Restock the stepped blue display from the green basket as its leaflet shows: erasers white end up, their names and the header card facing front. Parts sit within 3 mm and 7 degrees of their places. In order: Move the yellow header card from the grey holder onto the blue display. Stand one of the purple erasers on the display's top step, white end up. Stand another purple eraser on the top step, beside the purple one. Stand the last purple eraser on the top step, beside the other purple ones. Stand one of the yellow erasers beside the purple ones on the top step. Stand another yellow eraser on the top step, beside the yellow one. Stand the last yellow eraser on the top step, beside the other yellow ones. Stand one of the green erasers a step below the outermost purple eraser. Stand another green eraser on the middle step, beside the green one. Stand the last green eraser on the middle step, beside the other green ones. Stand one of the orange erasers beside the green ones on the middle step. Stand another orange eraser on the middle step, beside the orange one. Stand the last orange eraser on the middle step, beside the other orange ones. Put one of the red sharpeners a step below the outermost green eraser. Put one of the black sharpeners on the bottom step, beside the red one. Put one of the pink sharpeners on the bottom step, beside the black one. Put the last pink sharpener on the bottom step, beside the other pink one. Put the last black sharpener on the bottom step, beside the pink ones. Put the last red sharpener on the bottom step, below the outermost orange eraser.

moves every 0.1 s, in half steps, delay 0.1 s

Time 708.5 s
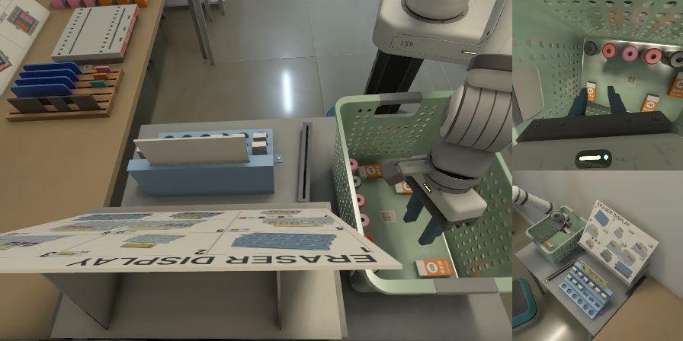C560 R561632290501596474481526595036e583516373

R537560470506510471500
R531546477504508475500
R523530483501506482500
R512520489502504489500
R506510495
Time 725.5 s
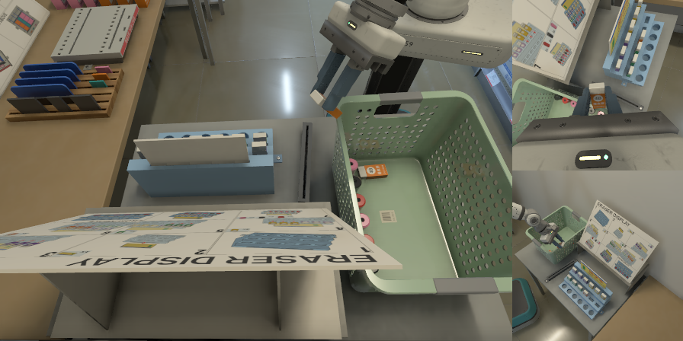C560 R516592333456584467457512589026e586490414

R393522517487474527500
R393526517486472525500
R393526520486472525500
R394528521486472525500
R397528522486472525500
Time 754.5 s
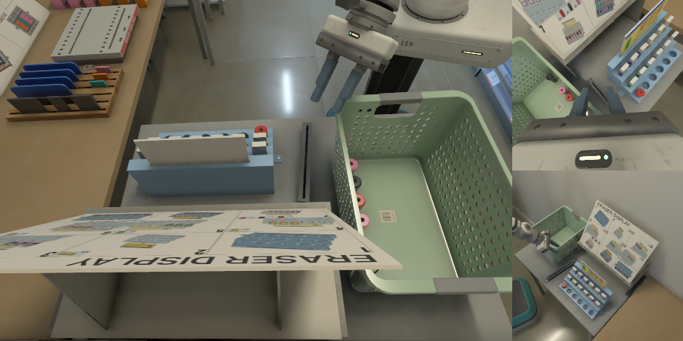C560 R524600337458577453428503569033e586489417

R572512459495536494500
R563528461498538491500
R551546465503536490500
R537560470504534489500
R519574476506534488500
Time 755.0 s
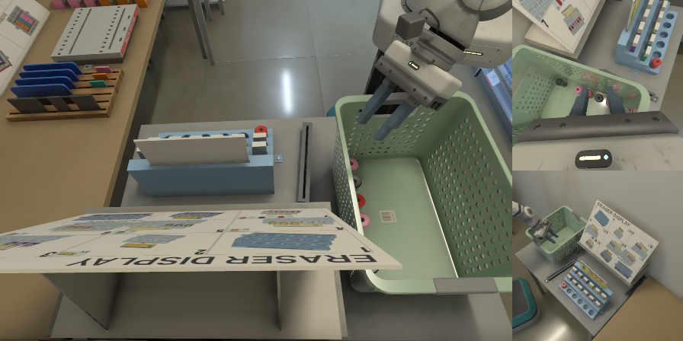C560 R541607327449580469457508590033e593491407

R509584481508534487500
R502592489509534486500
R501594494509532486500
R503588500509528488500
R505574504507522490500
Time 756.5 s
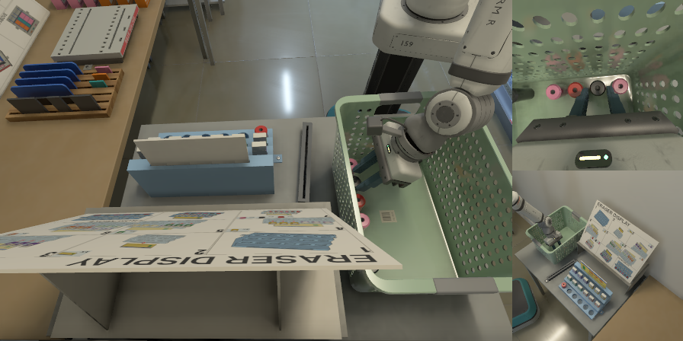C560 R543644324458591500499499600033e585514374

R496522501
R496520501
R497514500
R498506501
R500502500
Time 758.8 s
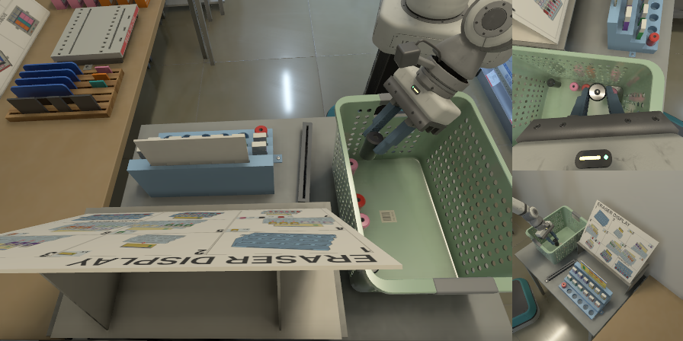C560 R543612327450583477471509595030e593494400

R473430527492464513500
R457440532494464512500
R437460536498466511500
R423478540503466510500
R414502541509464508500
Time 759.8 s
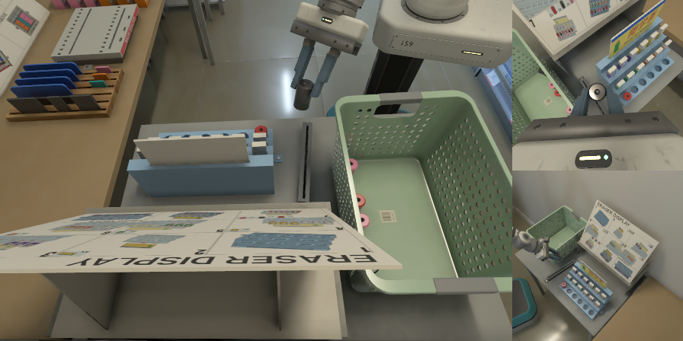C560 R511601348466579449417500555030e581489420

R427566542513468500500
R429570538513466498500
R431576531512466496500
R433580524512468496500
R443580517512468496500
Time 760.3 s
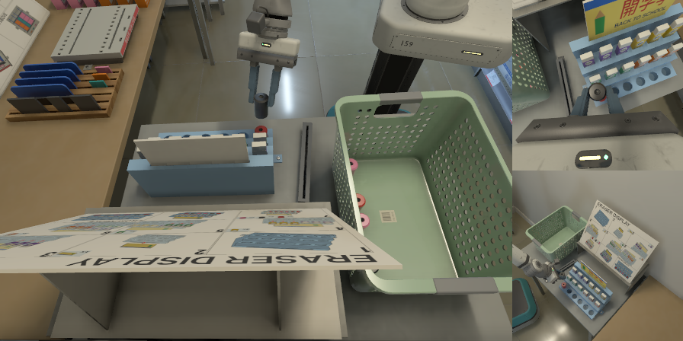C560 R491620358484585450403496526030e556501416

R454574509512472496500
R467558502510478497500
R479540498508484497500
R490522497506492498500
R496510498502496499500
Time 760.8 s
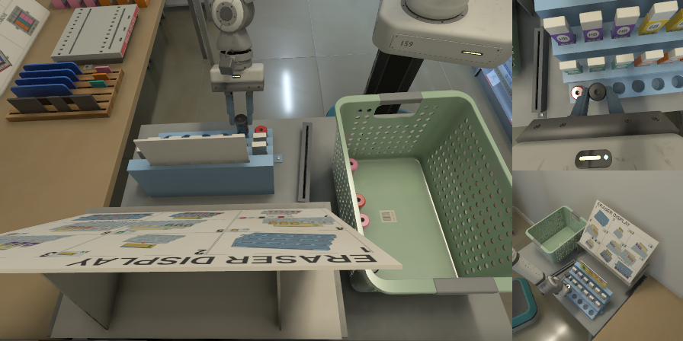C560 R480638361499590457400499501030e538517412

R499504498
hold
hold
hold
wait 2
R501506502501500502500
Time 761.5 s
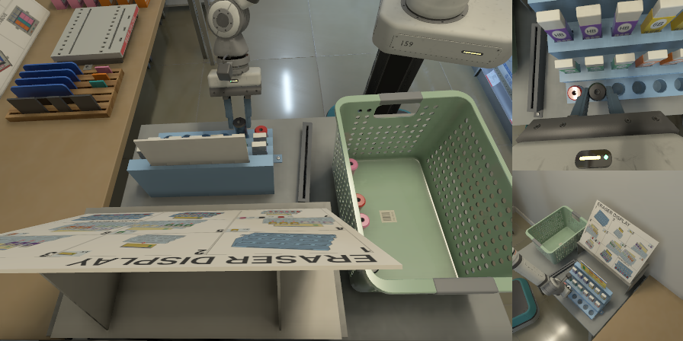C560 R479640360500591458400500500030e537519412

R501514502
R500516500501500502500
R500512500
R500510500
R500512500
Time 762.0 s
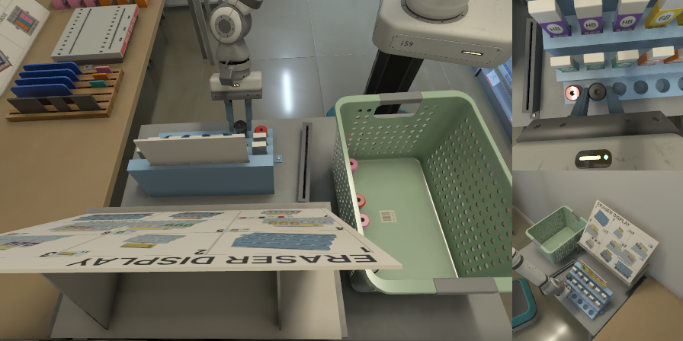C560 R479643361499591458400498500030e536520411

R500518500
R501520502
R500518500
R500516500
R500510500
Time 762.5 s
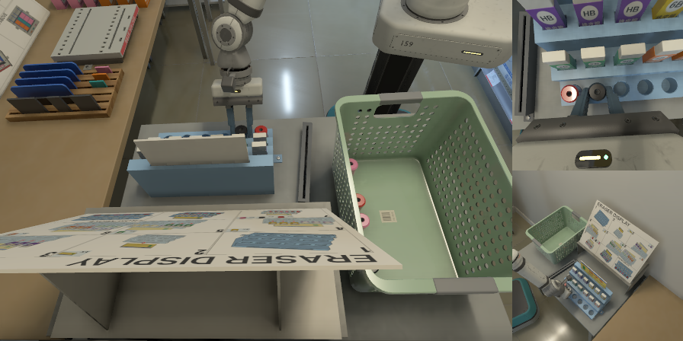C560 R479648361499591458400499500030e534523410

hold
hold
R500500500500500500510
hold
hold
hold
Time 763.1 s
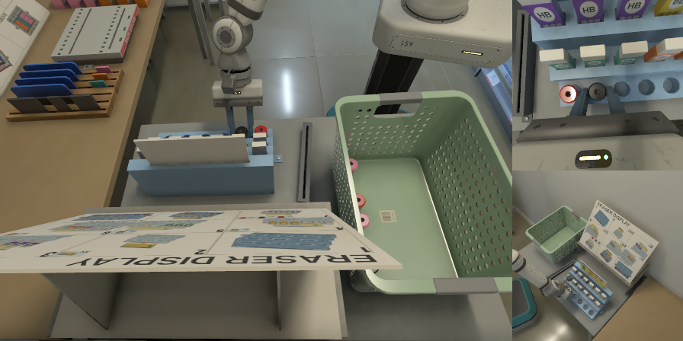C560 R479648361499591458400499500037e534524410

hold
hold
R499476508
R502448513
R516424505496508501500
R531414492490516503500
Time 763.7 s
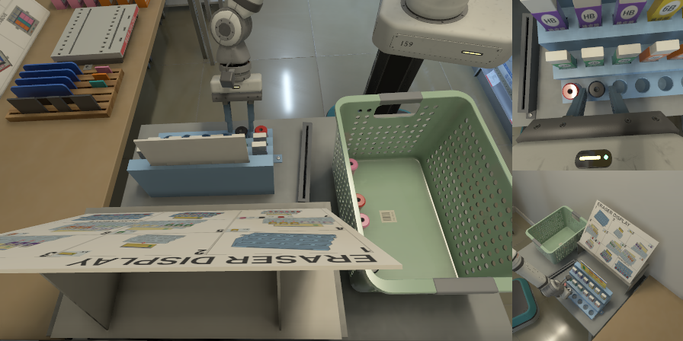C560 R480641362498591458400498500040e539517413

R546416471486524505500
R558422457485532504500
R564430448487536502500
R566434444487536502500
R567436443488536501500
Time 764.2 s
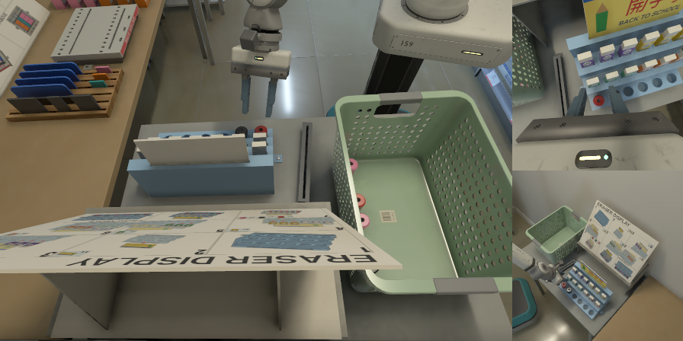C560 R494620352482584450404496528040e560500413

R568438444488536501496
R570442446488536501500
R572448446487536500500
R576454444487536500500
R580462446490536500500
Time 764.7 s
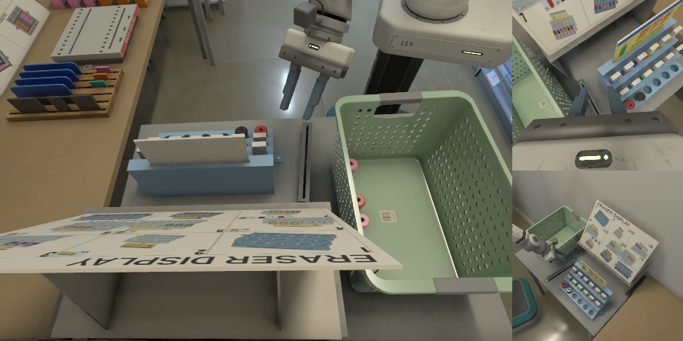C560 R513604337464578450420501559036e581491413

R585474447493536498500
R586488449492536496500
R581508448495536494500
R571526448497536492500
R555548450500536490500
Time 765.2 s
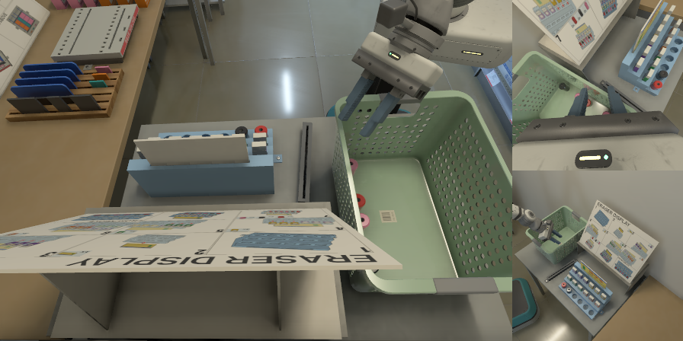C560 R534600324451577459442507581036e591491409

R535566454504534489500
R517580455508534487500
R505586456509534486500
R501592457509532486500
R502594459509532486500
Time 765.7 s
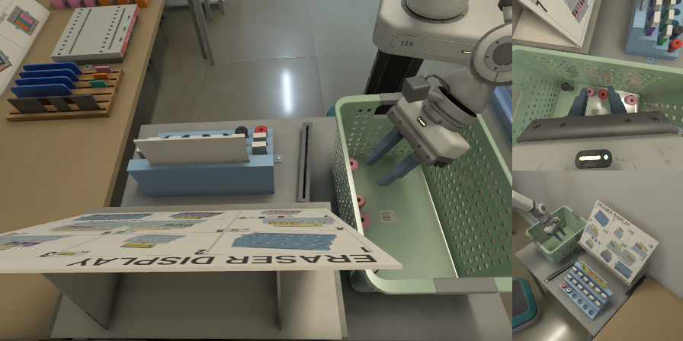C560 R542618311449584480474507596036e590503385

R504584465509528486500
R509570471509522488500
R509548481506514491500
R506530488504508495500
R502514496502504496500
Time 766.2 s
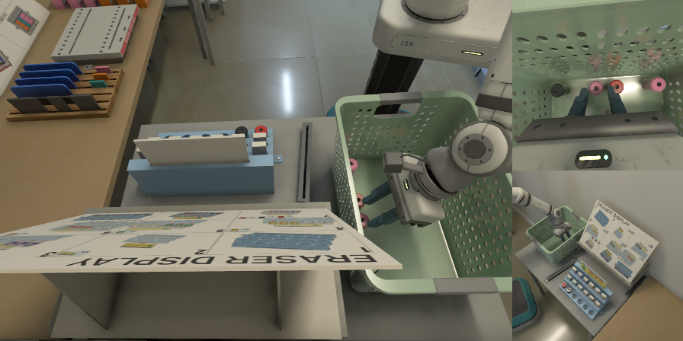C560 R544640302457590499498500600036e586522366

R502504499
hold
hold
R497510500498500501500
R493520500
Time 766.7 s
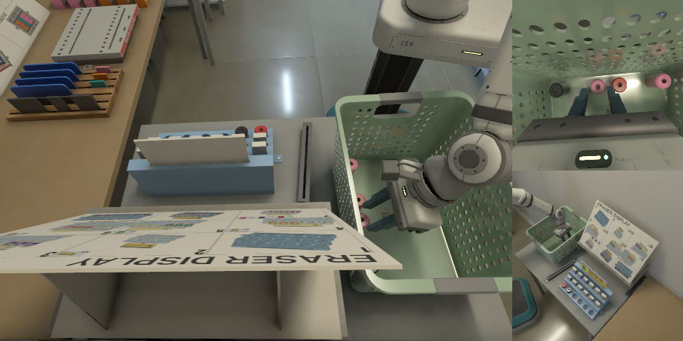C560 R544641302458591500499500600036e586523366

R493524500
R493522500
R494522499
R496520501
R496514501
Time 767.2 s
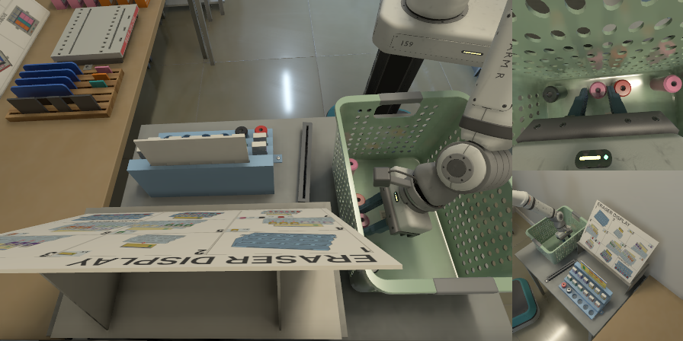C560 R542648301458591500499500600036e584527363

R498508501
hold
hold
R500500500500500500464
hold
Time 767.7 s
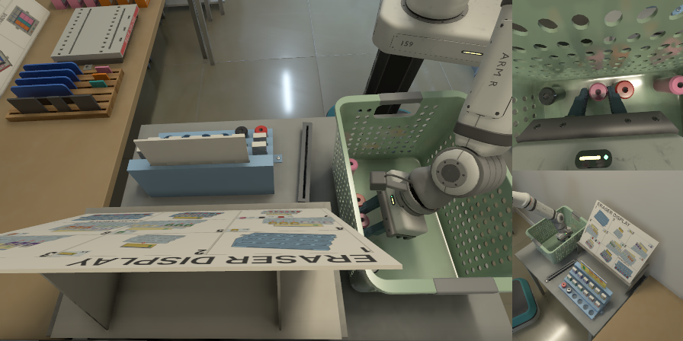C560 R542649301458591499499500600036e584528362

hold
hold
hold
hold
R503476500
R504448502
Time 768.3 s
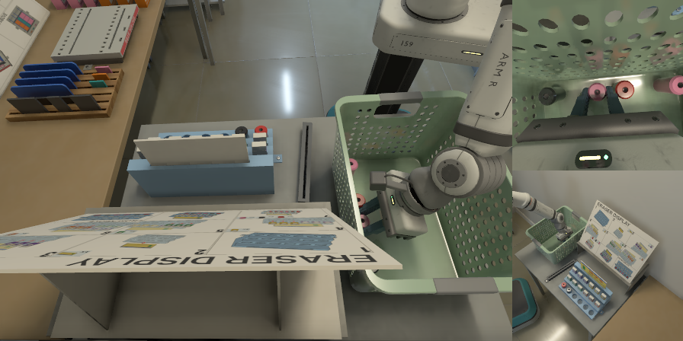C560 R542648301458591500499500600030e584527363

R507422510498494504500
R506408515494488509500
R506400525490480513500
R505398534488474514500
R503400538488470514500
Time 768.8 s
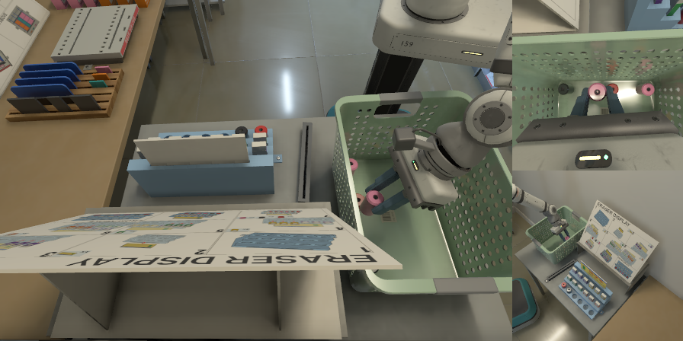C560 R543626306452587489487506599030e589513374

R500406540489468516500
R497412542489466516500
R489416546490466513500
R474424549491466512500
R458436551494466512500
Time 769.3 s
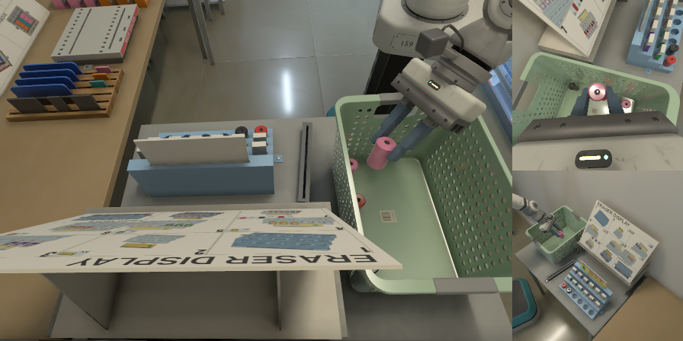C560 R542601317449578464456512589030e594494400

R438458554500466510500
R422478556504466509500
R412498555506468508500
R412516555506468505500
R413528554510470503500
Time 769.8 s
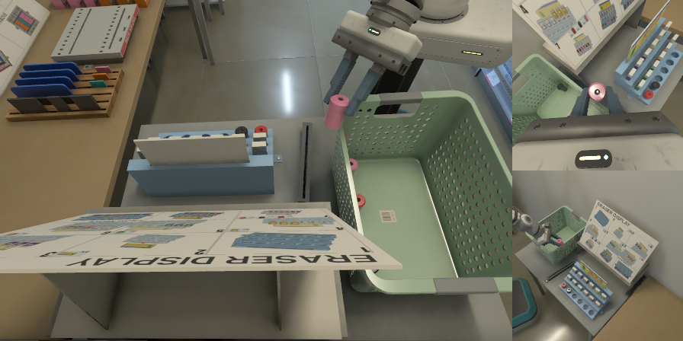C560 R520595334458575449427505568030e587488417

R413536554511472504500
R418542553510472503500
R419546552511472502500
R419548552511472502500
R419552552508472501500
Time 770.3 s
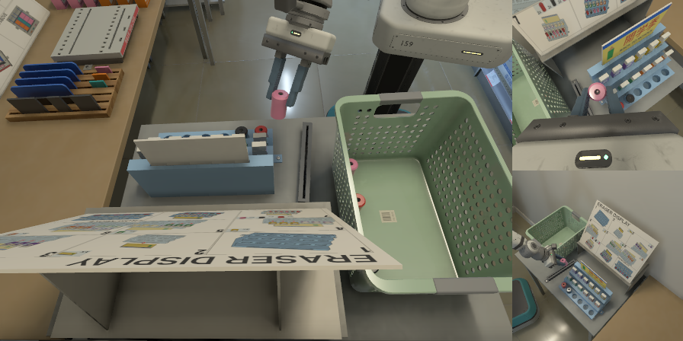C560 R498607348471579447411498545030e569495417

R421556551510470500500
R422560546510470500500
R425566536512470499500
R429572528515470496500
R437576519516472495500
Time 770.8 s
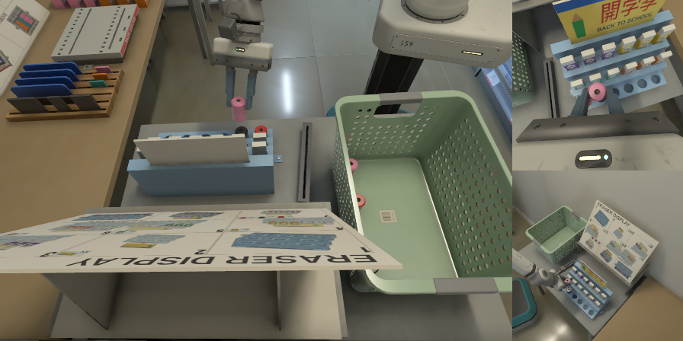C560 R477625360488585449402496517030e545510416

R446574510514476495500
R461560501512480496500
R476542498509486496500
R490524497506492498500
R496512498
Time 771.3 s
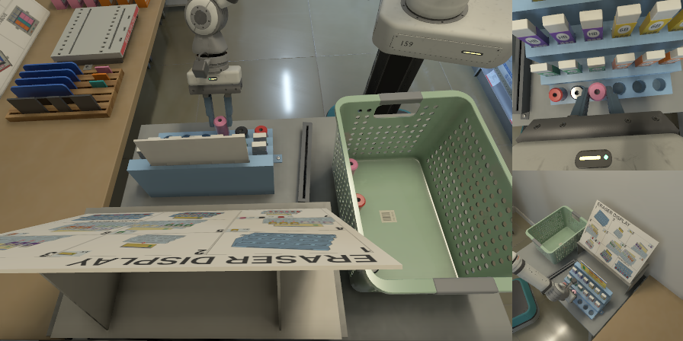C560 R468639361500590457400500501030e532524412

R499502498500498500500
hold
hold
R498506501
R498514501501500502500
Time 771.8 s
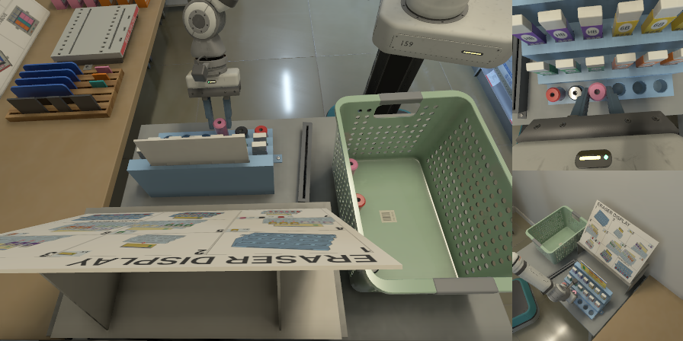C560 R467640360500591457400500500030e532525412

R498516501
R501514502
R501512502
R500512500
R500516500
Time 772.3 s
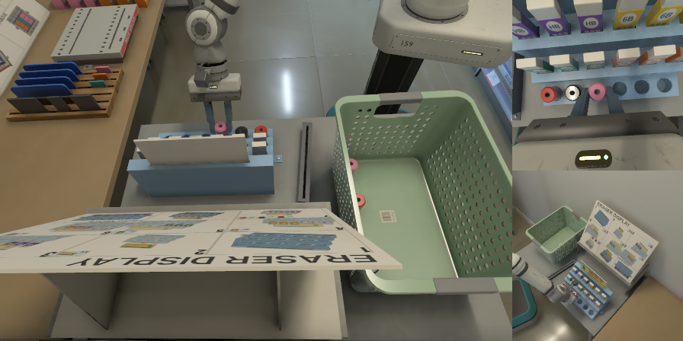C560 R467644361499591458400499500030e530527411

R500520500
R500520500
R500516500
R500508500
hold
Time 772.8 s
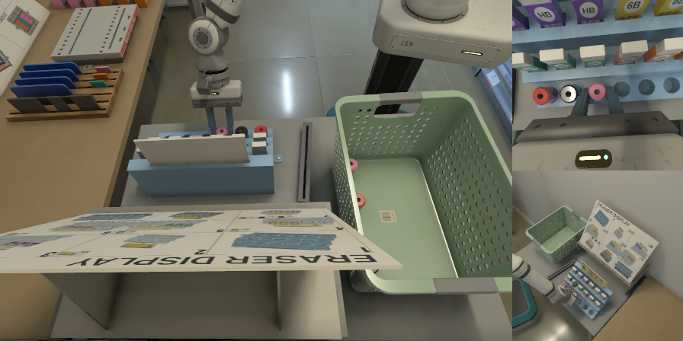C560 R467648361499591458400499500030e529530411

hold
R500500500500500500510
hold
hold
hold
hold
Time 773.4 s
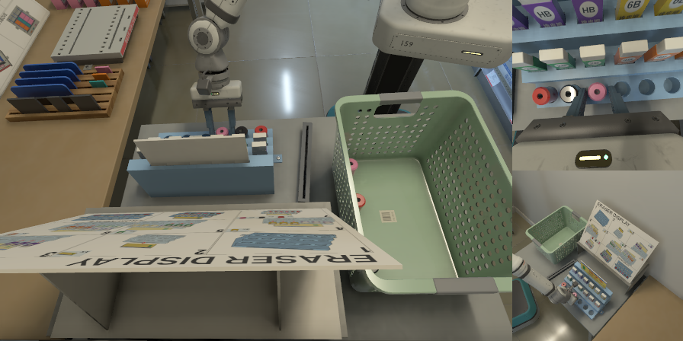C560 R467648361499591458400499500040e529530411

hold
R500474507
R502448513500502500500
R517426510496510501500
R533418498491520502500
R548424484490528503500
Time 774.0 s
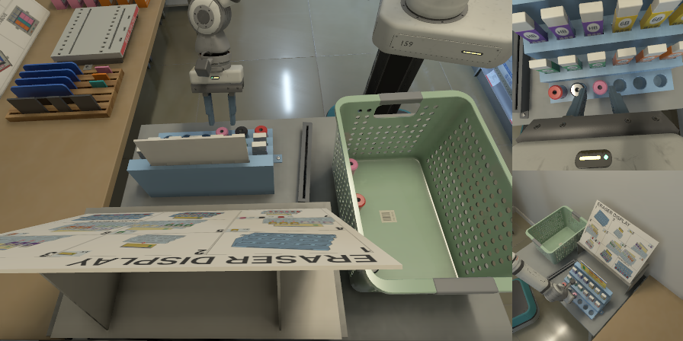C560 R469636362497590456400499505040e533523413

R557438473490534503500
R559450466490538503500
R559456466490538503500
R562458466491538502500
R562458466493538500497
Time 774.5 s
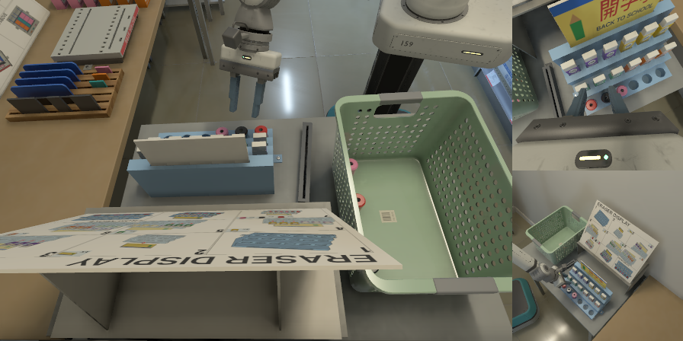C560 R487620353476584452409498541040e556503413

R562458466494538502500
R563460468494538502500
R563460468491536502500
R565462470491536502500
R564464472491538502500
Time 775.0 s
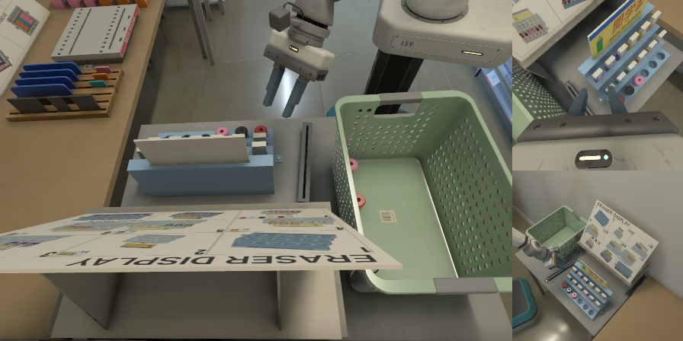C560 R502610345460581456427501568037e571495413

R564464472490538503500
R565468474490536503500
R567472473490536503500
R565476474491538502500
R565482477491538502500
